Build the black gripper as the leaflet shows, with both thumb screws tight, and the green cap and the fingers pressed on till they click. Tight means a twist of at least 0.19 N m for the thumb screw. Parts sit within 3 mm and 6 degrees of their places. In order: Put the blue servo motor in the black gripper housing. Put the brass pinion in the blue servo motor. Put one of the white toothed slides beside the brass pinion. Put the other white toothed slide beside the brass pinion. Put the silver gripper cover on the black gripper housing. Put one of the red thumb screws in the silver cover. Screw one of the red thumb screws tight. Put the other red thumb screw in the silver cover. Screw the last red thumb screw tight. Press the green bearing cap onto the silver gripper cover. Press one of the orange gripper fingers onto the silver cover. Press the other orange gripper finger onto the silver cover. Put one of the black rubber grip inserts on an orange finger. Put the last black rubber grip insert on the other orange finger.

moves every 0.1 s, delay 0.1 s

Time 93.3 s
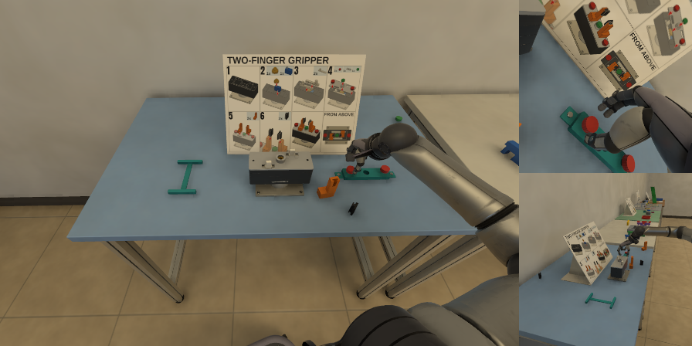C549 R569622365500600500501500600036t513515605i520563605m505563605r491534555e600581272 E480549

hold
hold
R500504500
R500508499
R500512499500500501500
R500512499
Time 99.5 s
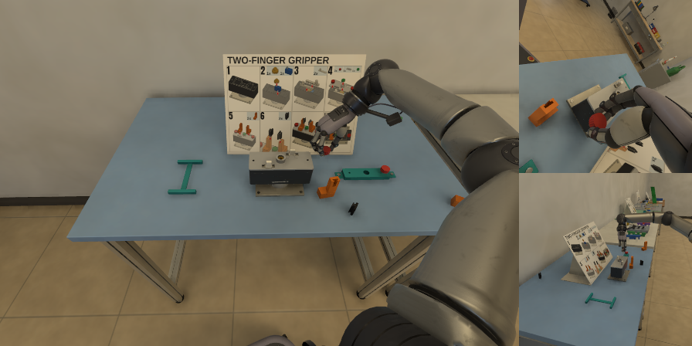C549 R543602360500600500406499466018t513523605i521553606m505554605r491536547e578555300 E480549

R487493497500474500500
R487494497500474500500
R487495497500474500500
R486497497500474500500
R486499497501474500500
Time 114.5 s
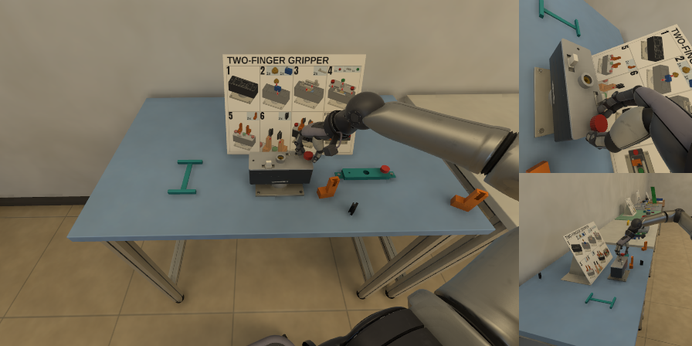C549 R533606359501600499429501570031t512518604i520561606m506561605r491534556e592552283 E480549

R499498499501429501500
R498498500501427502500
R497498500500425502500
R496499500500425502500
R496499499500425501500
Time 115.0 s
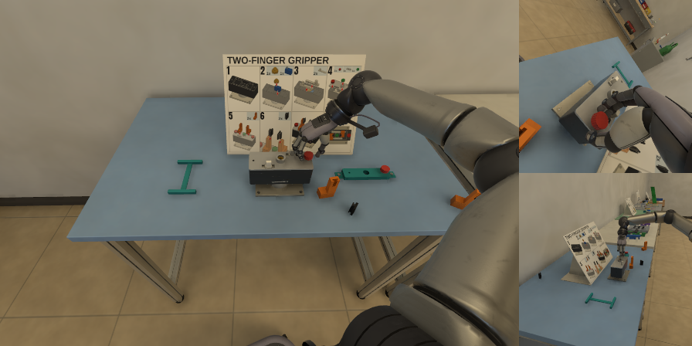C549 R534606359502600500404502472031t512518604i520561606m506561605r491534556e578553299 E480549

R497499499500425501500t500501500i500498500m500499500
R498499498499440501500t500505500i500494500m500495500
R498499498499462500500
Ri500494500m500494500
Rt500504500i500494500m500494500
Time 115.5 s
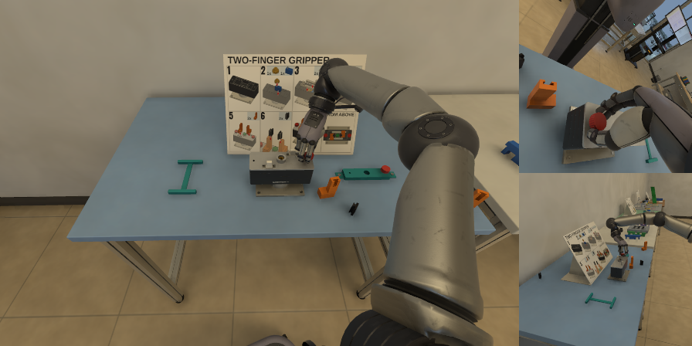C549 R533606359500600500447500415022t512521604i520555606m506556605r491534556e562554310 E480549

R500499499t500499500i500498500m500494500
Rm500497500
R500499500500515500500t501505499i499496499m500498499
R500499500500536500500t501510498i499493498m499496498r500500498e530500485
R501499499501557500500t501513497i499492497m499494497
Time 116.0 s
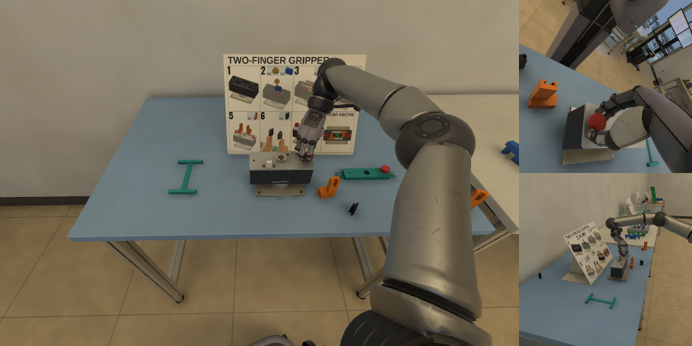C549 R534606359501600500438501421019t512522604i520554606m506553606r491534555e564554309 E480549

R501499499501568500500r500500497
R500499499500573501500i498492497
R500499499500575502500t503510498r500500498
R499499499500574502500r500500498e549510455
R499499499501573502500
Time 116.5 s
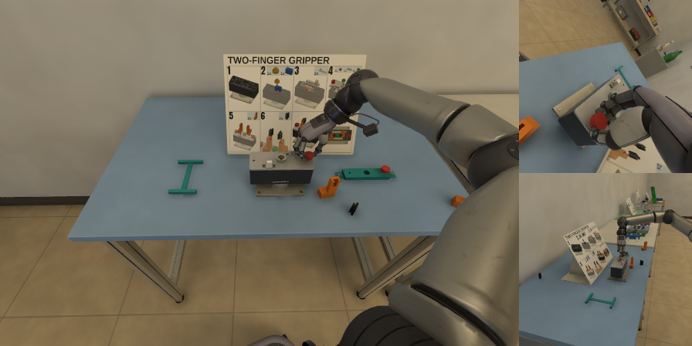C549 R534606359502600500400502495018t511523604i520554605m505554605r491534552e581553297 E480549

R498499499501570502500i499491498r500500498
R498498498502567502500
R498498498502564502500r500501498
R498499498502563502500e499478488
R498499498502562501500r500501498e494481498
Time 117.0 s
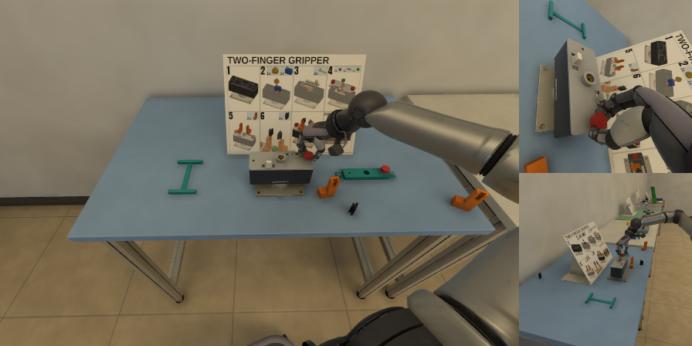C549 R534606359501600499443501582018t511523604i520554606m505553605r491535549e592552282 E480549

R498499499501565501500e488486509
R498498499502569501500e477479519
R499498499502573500500t504509497r500501499
R498498499502574500500
R498498499502575499500
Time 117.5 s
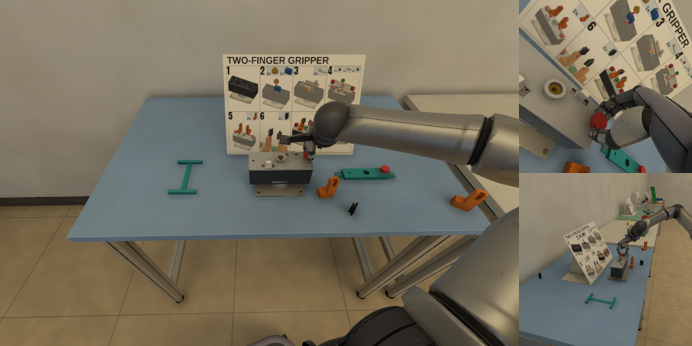C549 R534606359500600499531501595018t512523604i521554606m505553605r491536547e582542289 E480549

R498498499502575499500
R498498499502575499500
R497498499501574499500
R497498499501574499500e447505529
R497498499500574499500t503512498m500496499
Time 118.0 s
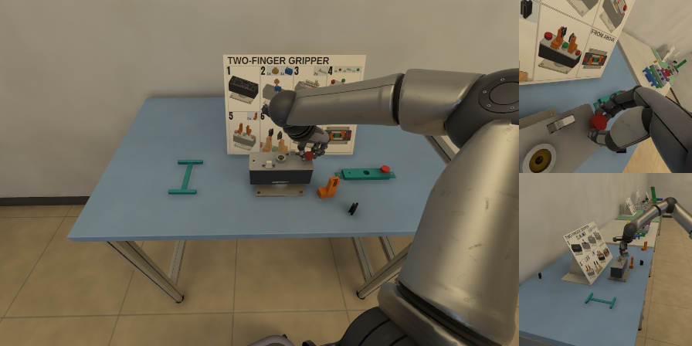C549 R534606359500600500594500533018t512522604i520553606m505552605r491536547e563534299 E480549

R498499499500574499500e451511522
R498499499500574500500e447508517
R497498500501558500500
R497498500501536500500e472504506
R498498500501516500500
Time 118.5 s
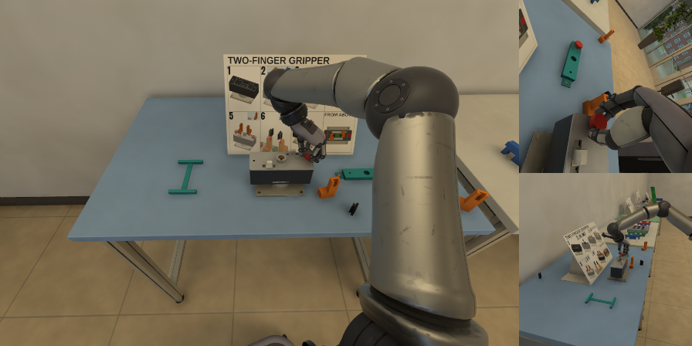C549 R534606359500600500583500444018t512523604i520553606m505553606r491536547e544537307 E480549

hold
hold
hold
Rt503509498
Rt502504499i499496499m500498499e496498499
R499498500500499500500t500499500i500501500m500501500
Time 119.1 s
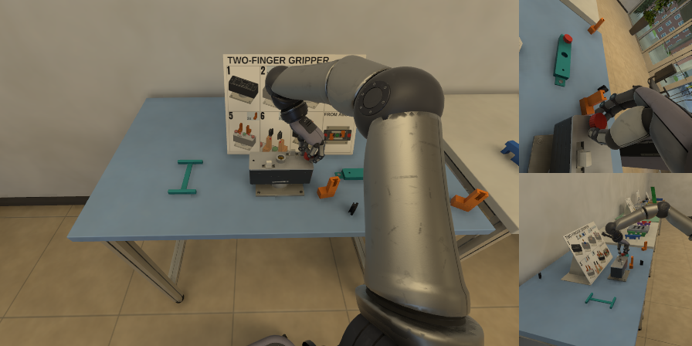C549 R534606359500600500577500437018t512523604i521554606m505553606r491536547e540537308 E480549

R499498500500495500500t500498500i500502500m500502500e493494497
R499499500500477500500t500497500i500503500m500503500e498486491
R499499499500455500500t500496500i500503500m500503500
R500499499500438500500t500495500i499507499m500507499r500499503e515470477
R500498499500429499500t501497500i499505499r500499504
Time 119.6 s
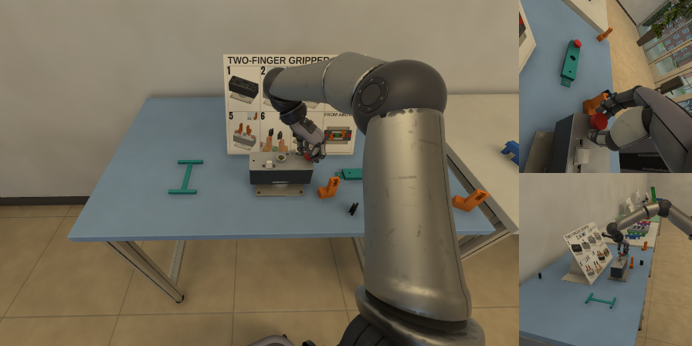C549 R534606359500600500592500460026t511519604i521558606m505558606r491536547e540531304 E480549

R499499498500427499500t501499500i499503499m500503499r500499504e533473471
R499499498500426499500r500499504e545481471
R498499498500426500500i500499500r500499504
R498499499500426500500e561498471
R498499498500426500500r500499502
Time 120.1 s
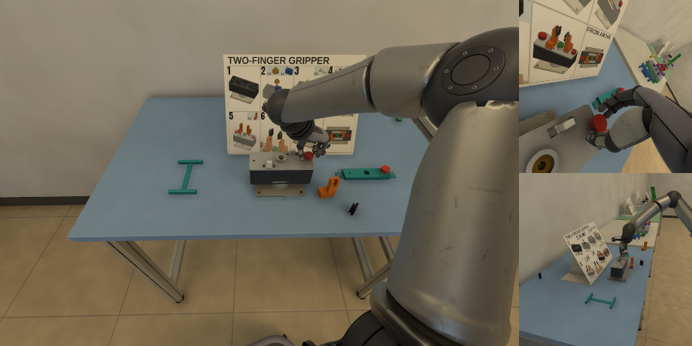C549 R534606359500600500584500555032t512517604i520561605m505562605r491534554e556524292 E480549

R498499498500426500500
R497499498500428500500e564524473
R497499498501430500500
R498499499501434500500e554541483
R499499500501438500500e551556491
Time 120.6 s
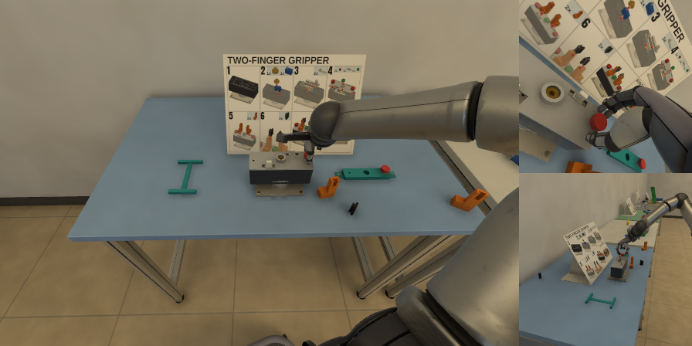C549 R533606359500600499500501600031t512517604i520561605m505562605r491533555e580532282 E480549

R499499501501440499500e547573499
R499500501501439500500e536577506
R501500500501437500500
R502500499501434500500
R501499499501431500500
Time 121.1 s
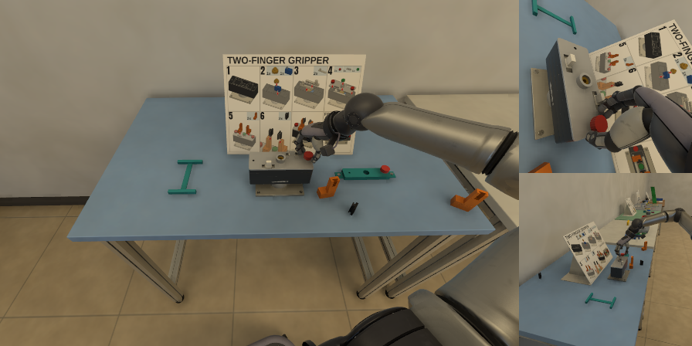C549 R533606359501600499433501574031t512518604i520561605m505562605r491533555e592554283 E480549

R499498499501428501500
R497498500500426502500
R496498500500425502500
R496498500500425502500
R496499500500425501500
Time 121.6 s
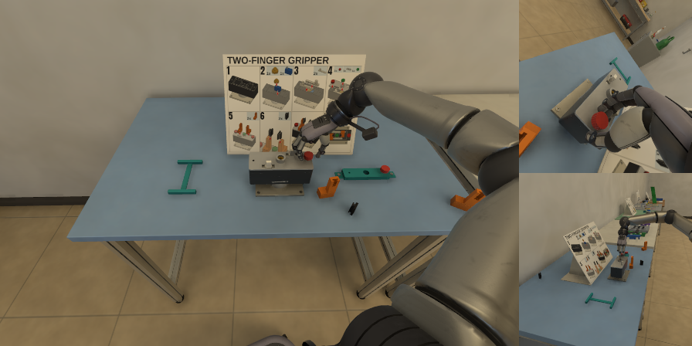C549 R534606359502600500403502477031t512518604i520561605m505562605r491533555e577553300 E480549

R497499499500427501500t500502500i500498500m501498500
R497499499499444501500t500505500i500495500m501495500
R498499498499466500500
Rt500505500i500495500m500495500
Rt500504500i500495500m500495500
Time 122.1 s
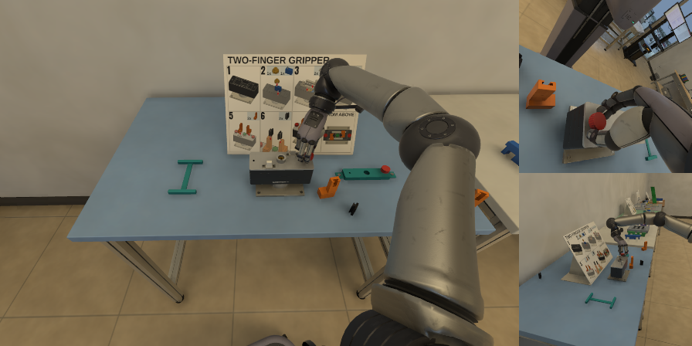C549 R533606359500600500445500416024t512521604i520557605m506558605r491533555e562554309 E480549

Rt500499500i500495500m500495500
R500499499500502500500i500501500m500495500
R500499499501519500500t501504499i500498499m500499499e517500493
R501499500501541500500t501510498i500497499m499499499r500501499
R501499499501560500500t501513497i499494499m499497498r500500497
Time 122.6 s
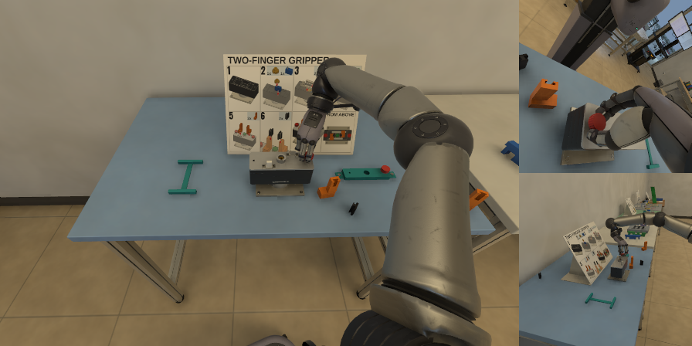C549 R534606359500600501441501419020t512521605i520555605m506554605r491533555e565554308 E480549

R500498499500570500500t502513497m499495498
R499499498500574501500t503510497i499493498r500500498e558502457
R499499498500574502500r500500498
R499499498501574502500r500500498
R498498498501572502500r500500498e540513458
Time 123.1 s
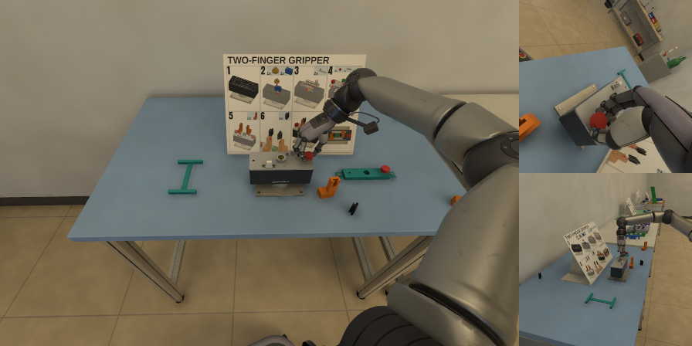C549 R534606359502600500400502499018t511524604i521555605m505554605r491534552e586554292 E480549

R498498499501570502500
R497498499501566502500t503509498i498492498r500501498
R497498499502564502500
R497498498502562501500e501486491
R498498499502562501500i499493498r500501498e496490501
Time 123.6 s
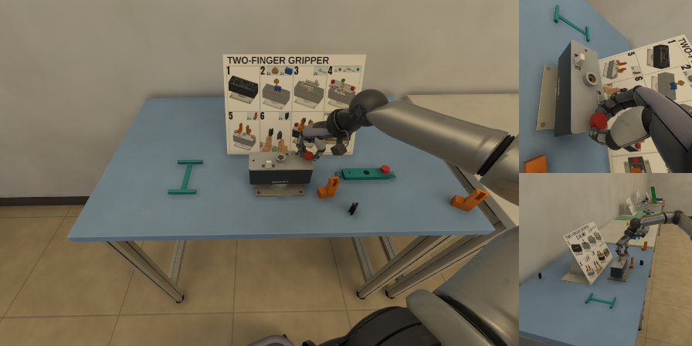C549 R534606359501600499439502579018t511524604i520554605m505554605r491535549e592553282 E480549

R498498499502566501500e489493512
R499498499502570500500e477482522
R498498500502573500500
R498498500502574499500
R498498500502575499500
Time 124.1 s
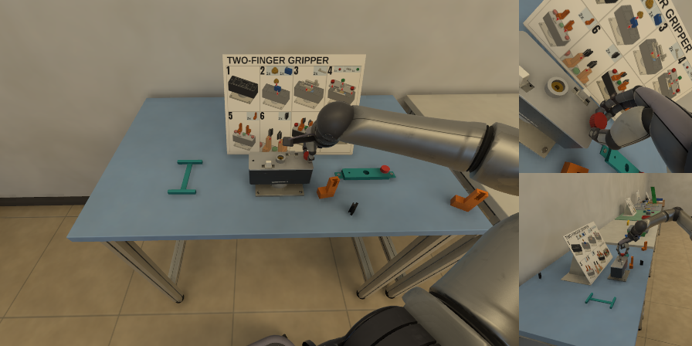C549 R534606359500600498516502599018t511524604i520555605m505554605r491535547e587548287 E480549

R498498500502575499500
R498498500502575499500t504511497r500501500
R498498500501575499500
R498498500501575499500e447504528
R498499499500574499500e448506524
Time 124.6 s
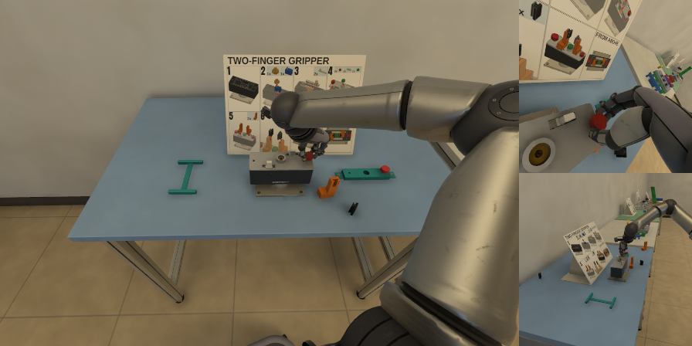C549 R534606359499600500592501539018t511523604i520554605m505553605r491536547e564537300 E480549

R498499499500574499500e446504519
R498498499500572499500e444502514
R498498500500554499500
R498497500501532499500
hold
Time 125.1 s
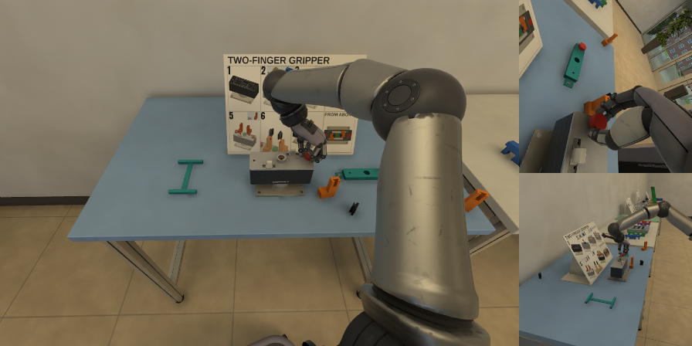C549 R534606359500600500582500443018t512523604i520554605m505553605r491536547e543538308 E480549

hold
R499498500
hold
Rt503509498i498495498m501497498
Rt501503499i499498499m500499499e495497499
Rt500499500i500501500m500501500
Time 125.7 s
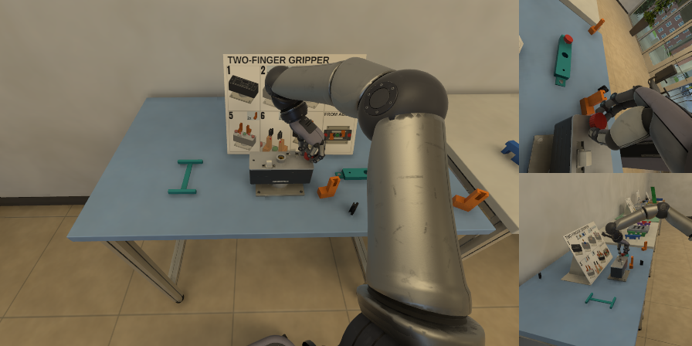C549 R534606359501600500578500437018t512523604i520555605m505554605r491536547e542538308 E480549

Rt500498500i501502500m499502500e493495498
R499498499500497500500t500497500i501503500m500503500e492494497
R499498499500479500500t500495500i500504500m500504500e489483490
R499499499500458500500t501496500i500504500m500505500r500499503
R500499499500439500500m501504500r500498505
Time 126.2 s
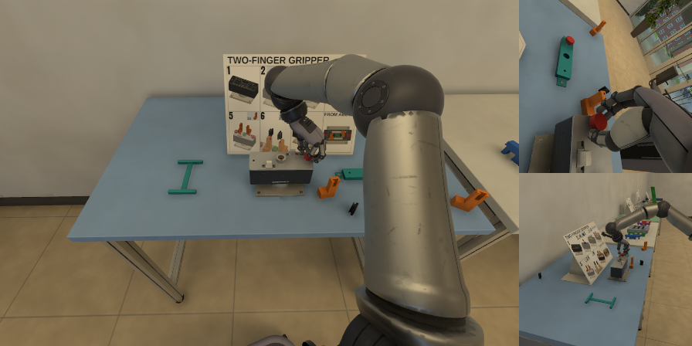C549 R533606359500600501584500445027t511519604i521559605m505558605r491536547e538534305 E480549

R500499498500430499500r500498506e519468472
R500498498500427499500i499501500r500499505
R499499498500426499500r500499504e541477470
R498499498499426500500e552486471
R498499498499426500500
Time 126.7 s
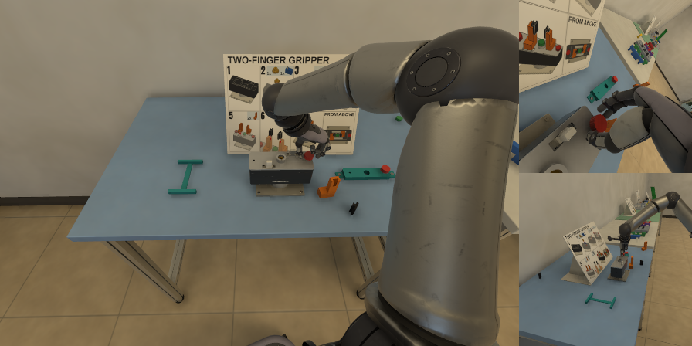C549 R534606359500600501594499535031t512518604i520561605m505561605r491534555e550523294 E480549

R498499498500426500500e564504472
R498499498500426500500
R497499498501428500500e565522474
R498499498501431500500
R498499499501435500500e555538483
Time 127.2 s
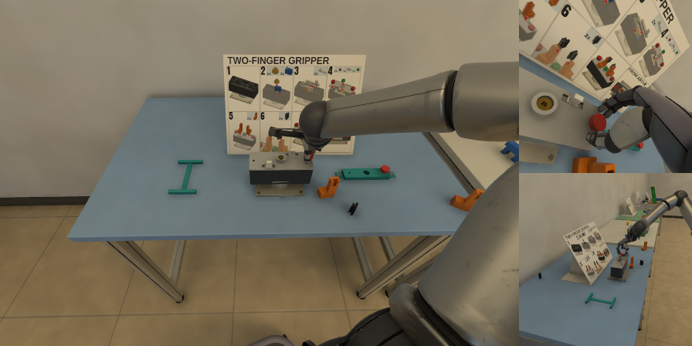C549 R534606359500600499530501595031t512518604i520561605m505561605r491533555e570525286 E480549

R498499500501439499500e553553490
R498499501501441499500e552573498
R499500501501440500500e542582506
R501500500501438500500
R502500499500435500500
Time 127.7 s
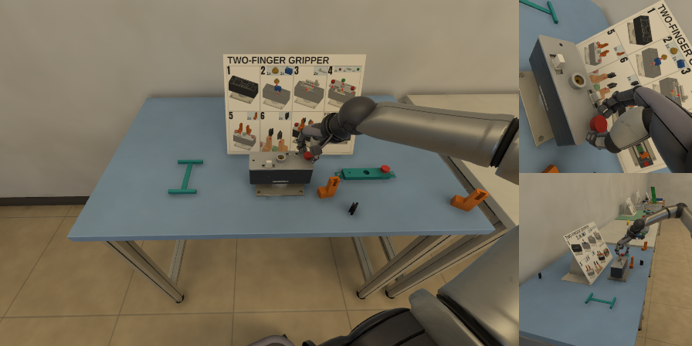C549 R533606359501600499442501581031t512518604i520561605m505561605r491533555e592552283 E480549

R502499499501432500500
R499498499501429501500
R498498500501426502500
R497498500500425502500
R496498500500425502500
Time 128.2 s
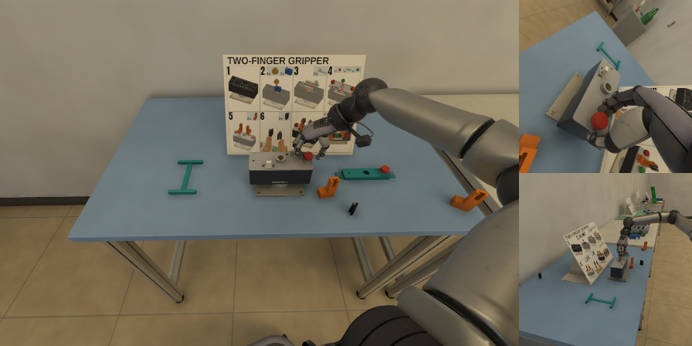C549 R534606359502600500401502512031t512518604i520561605m505561605r491533555e586554292 E480549

R495499499500425501500
R496499499500425501500
R497499499499439501500t501504500i500495500m500495500e450508529
R498499499499462500500
hold
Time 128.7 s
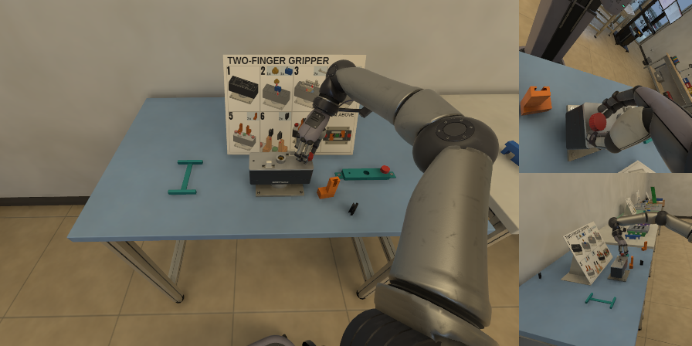C549 R533606359500600501441500419028t512519604i520559605m505559605r491533555e563555309 E480549

Rt500503500i500495500m500495500
Rt500503500i500495500m500496500
Rt500498500i500495500m500495500
R500499499500515500500t500501500i500499500m500499500
R500499499501536500500t501505499i500497499m500499499r500500499
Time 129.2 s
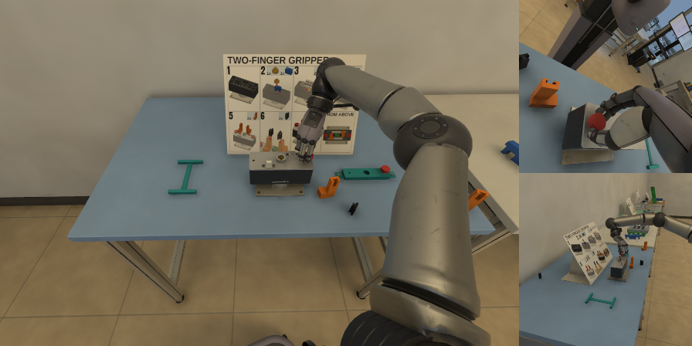C549 R533606359500600500448500414021t513521604i520555606m505554605r491533555e561555310 E480549

R501499499501557500500t501511497i499496498m500498498r500500497
R500499499500568500500t501511497i499494498m500496498
R500499499500573501500t501510498i499493498m499494498e558502458
R499499499500574502500t502509498r500500498
R499499499501574502500r500500498
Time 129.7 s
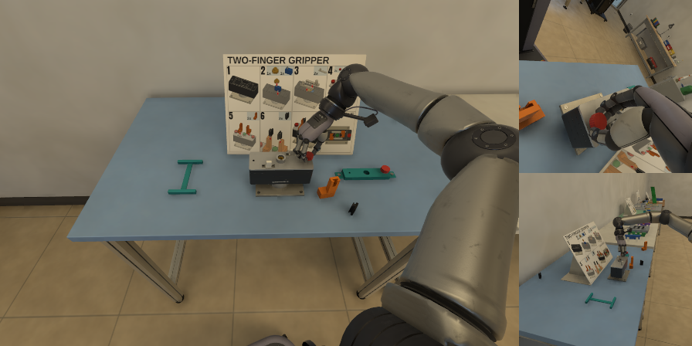C549 R534606359502600500403502475018t512524604i520555605m505554605r491533552e581554297 E480549

R499499499501573502500m500494498r500500498
R498499499501571502500r500500498e531508463
R498499499501567502500
R497498499502564502500r500501498
R498499499502562502500e499478488
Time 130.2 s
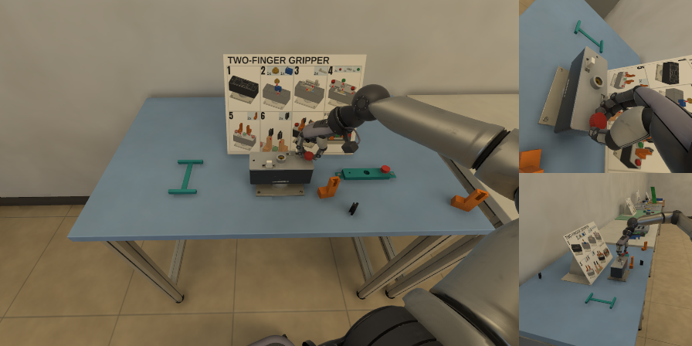C549 R534606359502600499424502565018t512524604i521555605m505554605r491534550e592554283 E480549

R498499499502562501500e494481498
R498499499501565501500t503509498r500501499e489487509
R499498499501569500500e477479519
R499498499502572500500
R498498499502574499500
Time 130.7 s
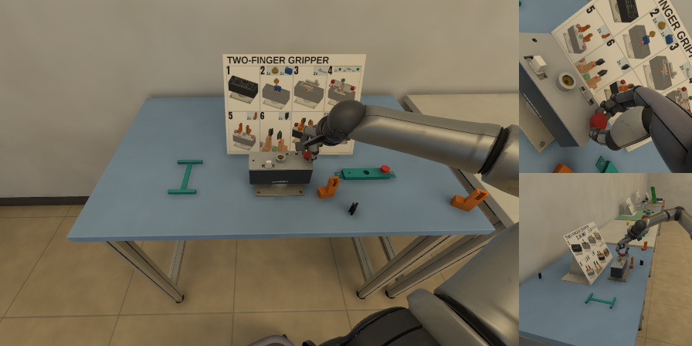C549 R533606359500600498492502600018t512524604i520554605m505554605r491535548e589548284 E480549

R498498500502575499500r500501499
R498498500502575499500
R498498500502575499500
R498499499501574499500e441494530
R498499499501574499500
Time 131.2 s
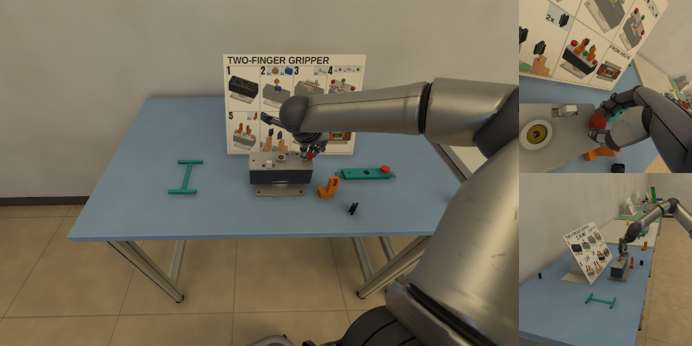C549 R534606359499600500580501560018t512523604i520553605m505553605r491536547e567534297 E480549

R498499499500574499500
R498499499500574499500e450510522
R498499499500574500500e448509517
R498498500500558500500t504511497e457506511
R498498500501536500500
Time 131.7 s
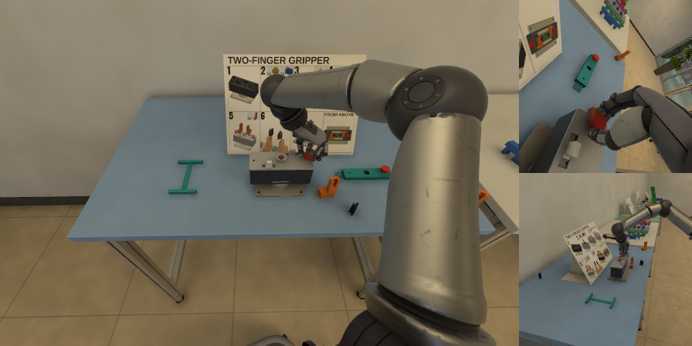C549 R534606359500600500593500464018t512523604i520553605m505553605r491536547e547536306 E480549

R498498500
hold
hold
hold
Rt502509498m500496498
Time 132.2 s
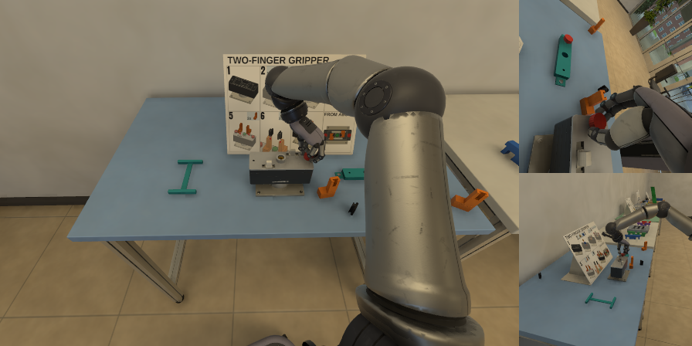C549 R534606359500600501577500437018t513523604i520554605m505553605r491536547e540537308 E480549

Rt501504499i499497499m500498499e495498499
Rt500499500i500501500m500501500
R499498500500495500500t500498500i500502500m500502500
R499498500500477500500t500497500i500503500m500503500
R500499499500455500500t500496500i500503500m500503500
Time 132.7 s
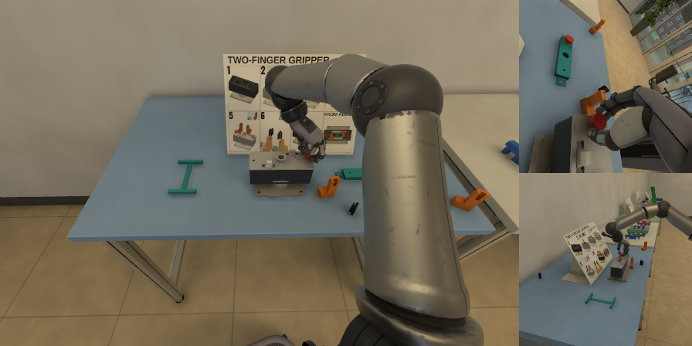C549 R534606359500600501579500439022t513522604i521556606m505556605r491536547e539537307 E480549

R500499499500438499500i500505500m500505500r500499503
R500499498500429499500m500505500r500498505
R499498498500427499500i500502500m500503500r500498506e531472471
R499498498499426499500r500499505e545481472
R498499498499426500500t500499501r500500504
